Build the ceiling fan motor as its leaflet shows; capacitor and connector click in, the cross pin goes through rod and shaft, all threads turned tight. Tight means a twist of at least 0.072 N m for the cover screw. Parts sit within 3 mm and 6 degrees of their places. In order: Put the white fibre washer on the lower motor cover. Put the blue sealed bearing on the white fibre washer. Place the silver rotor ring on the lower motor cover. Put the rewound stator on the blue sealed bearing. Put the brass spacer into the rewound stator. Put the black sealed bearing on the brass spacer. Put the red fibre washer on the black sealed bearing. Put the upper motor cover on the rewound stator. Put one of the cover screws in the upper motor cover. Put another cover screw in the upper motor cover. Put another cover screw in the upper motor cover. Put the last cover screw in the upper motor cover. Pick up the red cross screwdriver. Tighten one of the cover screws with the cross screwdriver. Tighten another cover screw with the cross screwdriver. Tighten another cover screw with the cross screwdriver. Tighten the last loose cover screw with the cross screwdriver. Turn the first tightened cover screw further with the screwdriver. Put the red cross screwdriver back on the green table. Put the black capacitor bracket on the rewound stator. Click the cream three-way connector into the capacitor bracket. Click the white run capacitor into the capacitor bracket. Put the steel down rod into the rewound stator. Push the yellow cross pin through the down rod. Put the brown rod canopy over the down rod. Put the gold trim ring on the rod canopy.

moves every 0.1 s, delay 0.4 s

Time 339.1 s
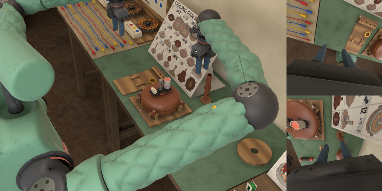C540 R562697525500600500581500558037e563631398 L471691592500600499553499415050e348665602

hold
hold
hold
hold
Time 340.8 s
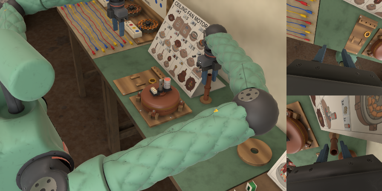C540 R567712525500600500590499544037e566638399 L471691592500600499552499415050e348665602

hold
R499497499
R499492499
R499486498e497497506
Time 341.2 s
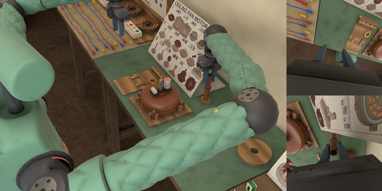C540 R567712526500600500590500544021e566638400 L471691592500600499552499415050e348665602

R498478498e496493505
R495472497e495490504
R485468495
R474466492
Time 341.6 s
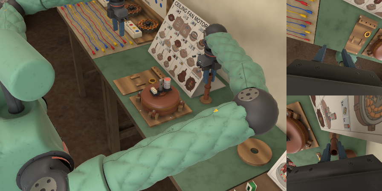C540 R567710526500600500590500544021e565636399 L471691592500600499552499415050e348665602

R465464490500499500500
R460462488
R457461488e490479498
R456463488e489479499
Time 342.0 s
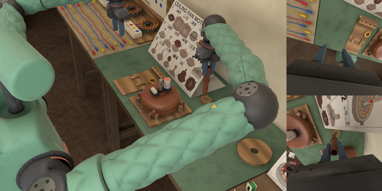C540 R562699524501600500590499544021e563630397 L471691592500600499552499415050e348665602

R456465488e489480500
R453468487e489481500
R454476487e490485502
R457484487e492488503
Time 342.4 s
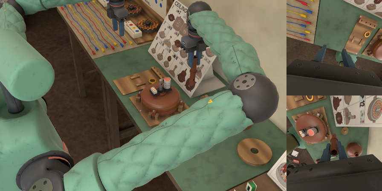C540 R545684520501600500590499544021e559620394 L471691592500600499553499415050e348665602

R466495490500499501500e495494505
R475501492
R485505495
R491502497
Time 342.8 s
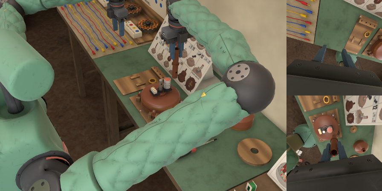C540 R526674515501600500590499544021e554611392 L471691592500600499553499415050e348665602

R496500498
hold
hold
hold
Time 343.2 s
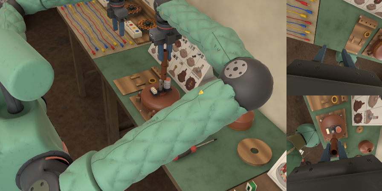C540 R519676514500600500589500545021e553610392 L471691592500600499552499415050e349665602

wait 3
R498501503500501500500
R496503506500502500500
R495506508500502499500
R496507507500502499500
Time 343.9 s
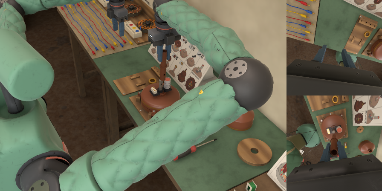C540 R518676514500600500589500545021e553610392 L471691592500600499552499415050e348665602

R497509503
R499511500
R500516498
R500521498
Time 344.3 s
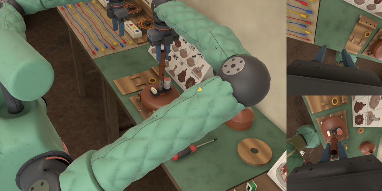C540 R517678517501600500590499543021e553610396 L471691592500600499553499415050e348665602

R499520499
R499515499e503509508
R499509499e501506507
R499505498e501505506
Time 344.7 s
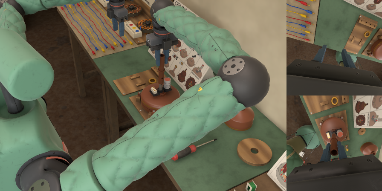C540 R517685517501600500591499542021e554613397 L471691592500600499552499415050e349665602

R500501498e502505506
Re502504505
hold
R500499499500500500500
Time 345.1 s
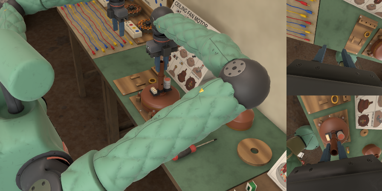C540 R517691517501600500591499542021e555615398 L471691592500600499553499415050e348665602

hold
hold
hold
hold
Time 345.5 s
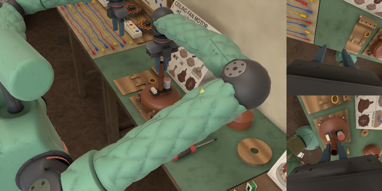C540 R517691517500600500591500542021e555615398 L471691592500600499553499415050e348665602

R499499498500500500517
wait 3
R500498499
R500494499
R500488499
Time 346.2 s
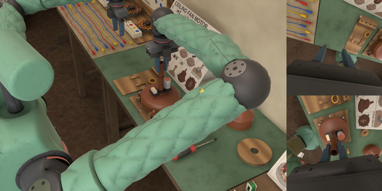C540 R517691517500600500591500542038e555615398 L471691592500600499552499415050e348665602

R500476499
R500466498501500500500
R505467492503500501500
R513475486505500502488e506501479
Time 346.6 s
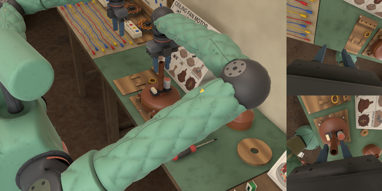C540 R517689517500600500591500542038e555615398 L471691592500600499552499415050e348665602

R521493479507500503500e514511470
R525510476508499504500e520521465
R526525474508499505500
R526534475509499505500
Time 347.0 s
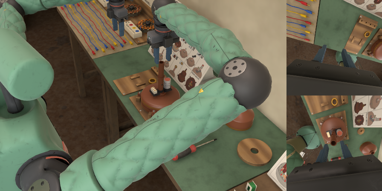C540 R519677515499600503591499542038e555612391 L471691592501600499552499415050e349665602

R525540475509500505500
R523540477509500505500e519540464
R523542477510500505500e517541463
R523542477510499504500
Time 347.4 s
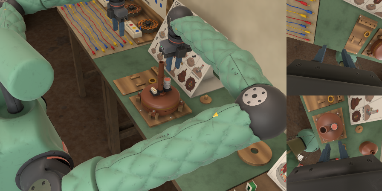C540 R530686505493599515590500543026e563622374 L471691592500600499553499415050e348665602

R522541477510499504500
R523543477510500505500
R522539478509500505500
R522536479508500504500e504538468
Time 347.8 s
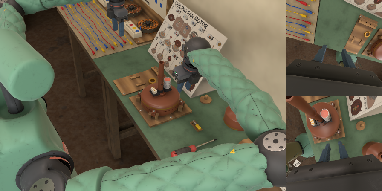C540 R539703496486595528590500544026e570638357 L471691592501600499553499415050e348665602

R517527482507499503500e501528475
R513518486505499502500e501523482
R509510490503500501500e501517489
R505504495502500501500e501510496
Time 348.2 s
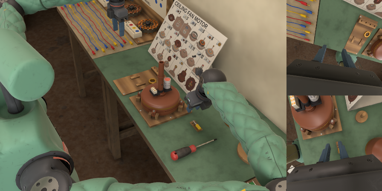C540 R549720487480589540590500544026e573656340 L471691592500600499552499415050e348665602

R502502497
hold
hold
R499498499
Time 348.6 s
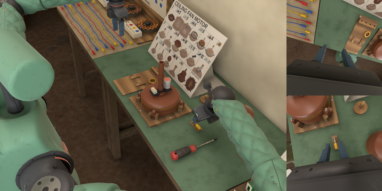C540 R553726483478587545590500545026e572662333 L471691592500600499553499415050e348665602

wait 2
R500504499
R500510499
R500517500
R499518500
R499514500
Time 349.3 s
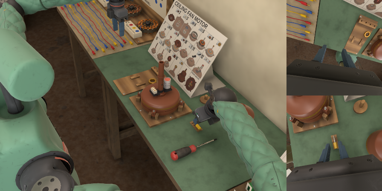C540 R553726483478587545589500545026e572662333 L471691592500600499552499415050e348665602

R499507499
hold
hold
R500499499500500500474
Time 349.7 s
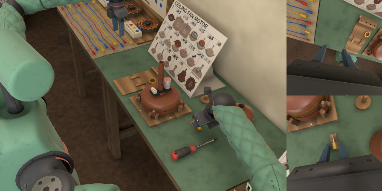C540 R553734483478587545589500545026e573666334 L471691592500600499552499415050e348665602

hold
hold
hold
R499498499
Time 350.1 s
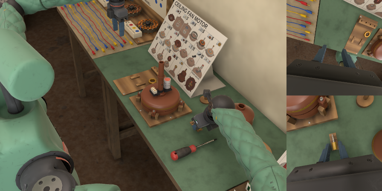C540 R553735483478587545589500545026e573666334 L471691592500600499552499415050e348665602

R499493499
R497487500
R489477505e500486512
R480470512499500499500e501480520
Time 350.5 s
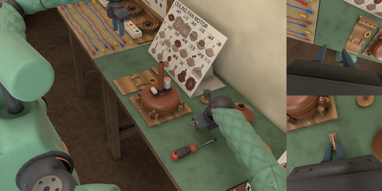C540 R553735483478587545589500545011e573666334 L471691592500600499553499415050e348665602

R472464517e501477526
R468463519
R465463521499501500500
R464466522
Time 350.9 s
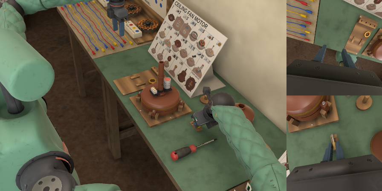C540 R550729485478587545589500545011e573660337 L471691591500600499553499415050e348665602

R465471523e499479535
R467477522500500500500e498481535
R473486519
R481493514
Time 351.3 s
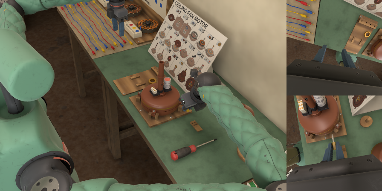C540 R537715494479588543590500544011e573650348 L471691592500600499553499415050e348665602

R488497509500500500500
R494498504
R496498501
hold
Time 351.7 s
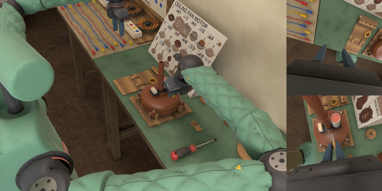C540 R525707503479588543590500544011e572644360 L471691592500600499552499415050e348665602

hold
R500499499
hold
hold
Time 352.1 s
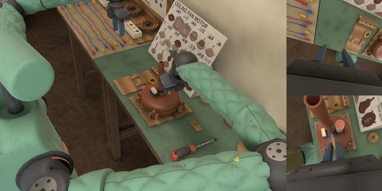C540 R523707505479588542590500544011e572643362 L471691592500600499552499415050e348665602

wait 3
R498498501
R496498504500501500500
R496499506
R496499506
R496499505
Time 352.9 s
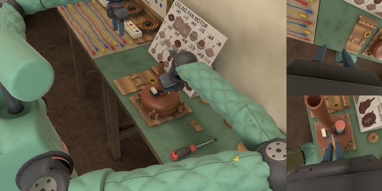C540 R523707505479588542590500544011e572643362 L471691592500600499553499415050e348665602

R496498505
R496499507
R495499509
R495499508
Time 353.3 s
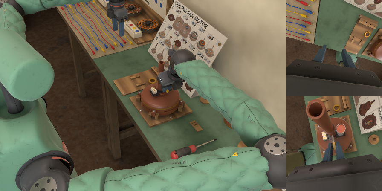C540 R521707508480588542590500543011e572642366 L471691592500600499553499415050e348665602

R496498506e499499512
hold
hold
hold
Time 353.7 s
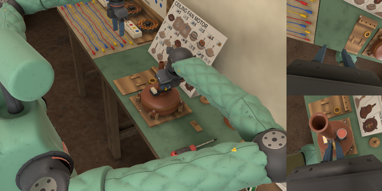C540 R520707512479588542590500543011e572642370 L471691592500600499552499415050e348665602

R499499498500500500510 L504498494501501500500
R500498498 L510500489500503500503
R501494496 L519507481500505500500
R504489493 L527516475500506500500
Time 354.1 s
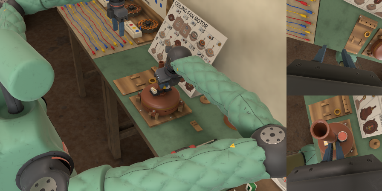C540 R519707513480588542590500543011e571641371 L471691592500600499552499415050e348665602

R511486489499501500500 L532525470500507500500e534482505
R521486487496503500524 L533529469500508500500e537484505
R534490486493506500500 L533533468500509500500e540486505
R545496487491508499500 L533534469500509500500
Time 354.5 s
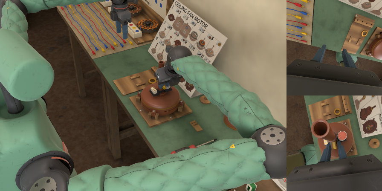C540 R520705512480588542590500543021e571640369 L478695585500600499547499412053e355662604

R552500488490509499500 L532534470500509499500
R555502487489510499500 L532535470500509499500
R555504487489511498500e499497503 L530532471500508499500e546495502
R555504488489511497500e498495507 L529528473500508500500e546494500
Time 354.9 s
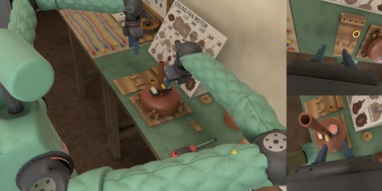C540 R533702507483592536593503536045e570639364 L491708573499600500536500407053e370656605

R555505488489511497500e499497510 L523521477500506499500e539496499
R555507488490510497500e500501512 L517515483500504499500
R555508489490510496500e501502514 L510507490500503499500
R553508490490510496500e501503517 L505503494
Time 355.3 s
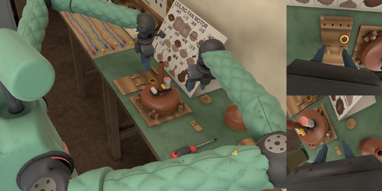C540 R555703502488596524597506521045e570637363 L504722561500600500525500403053e387653606

R550508490491510496500e501503518 L502500497
R544508490492509496500e501503518
R535507492494507497500e501504517
R525505494496505497500
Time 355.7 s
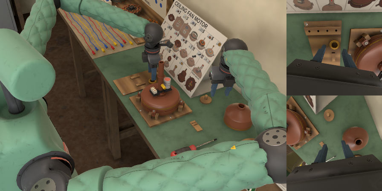C540 R578707497495599510600505506045e570636366 L509727556500600500520500402053e394652605

R515503496497503498500
R508500497
R503499498500501499500
hold
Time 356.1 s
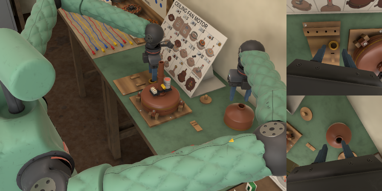C540 R594711494499600501600501495045e569636370 L510727556500600500520500402053e395653605

R499499499
hold
hold
hold
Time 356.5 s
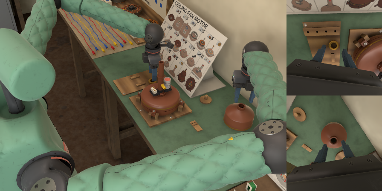C540 R596711494500600500600500493045e569636370 L510727556501600500520500402053e395653605

R499504499
R499510500
R500516500
R500518500
R499515500
R499508499
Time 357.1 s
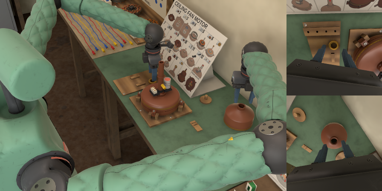C540 R596713494500600500600500494045e570637371 L510727556501600500520500402053e395653605

R499501499500500500500
R500499499500500500460
R500499499500500500460
R500499499500500500460
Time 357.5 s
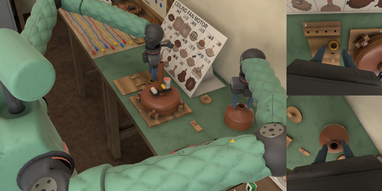C540 R596720494500600500600500494045e571640372 L510727556500600500520500402053e395653605

R499499498500500500460
R499498499500500500490
R499498499500500500490
R499497499500500500490
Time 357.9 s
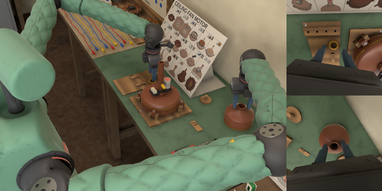C540 R596720494500600500600500494031e571640372 L510727556501600500520500402053e395653605

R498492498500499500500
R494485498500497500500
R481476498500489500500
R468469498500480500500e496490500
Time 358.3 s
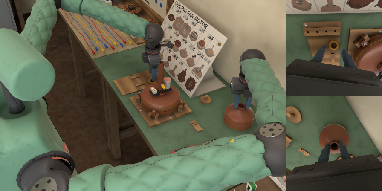C540 R595720494500600500600500494031e571640372 L510727556500600500520500402053e395653605

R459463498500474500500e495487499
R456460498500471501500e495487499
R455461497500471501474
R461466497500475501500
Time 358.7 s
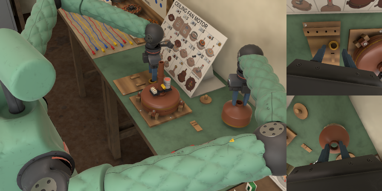C540 R589712494500600500600500508032e570636370 L510727556500600500520500402053e394653605

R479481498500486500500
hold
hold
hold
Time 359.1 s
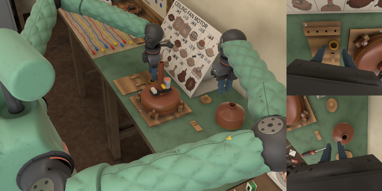C540 R571697494500600500589500546021e567630367 L510727556501600500520500402053e395653605

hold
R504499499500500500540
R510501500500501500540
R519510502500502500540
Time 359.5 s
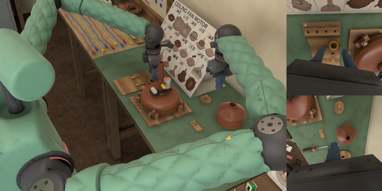C540 R570695494500600500587500550000e567629367 L510727556500600500520500402053e395653605

R526519503500502500527 L500498500
R529527503500502500500
R527528503501503500500
R520523502
